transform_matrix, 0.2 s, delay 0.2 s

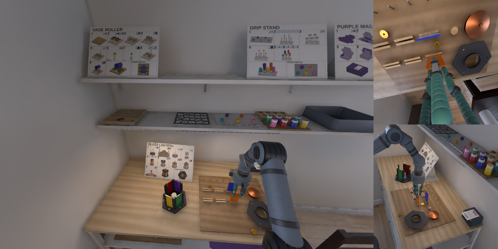R 568 -131 121, 0 1 -100, 50 -87 -1, 32. Base. Camera 31 173 918, 88 5 -47, 5 -100 0
matrix: 0.866 0.500 0.001 0.568 0.500 -0.866 0.007 -0.131 0.004 -0.006 -1.000 0.121; gripper: 0.032
base: 0.000 0.000 0.000

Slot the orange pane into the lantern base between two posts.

matrix: 0.866 0.499 0.000 0.569 0.499 -0.866 0.008 -0.131 0.004 -0.007 -1.000 0.104
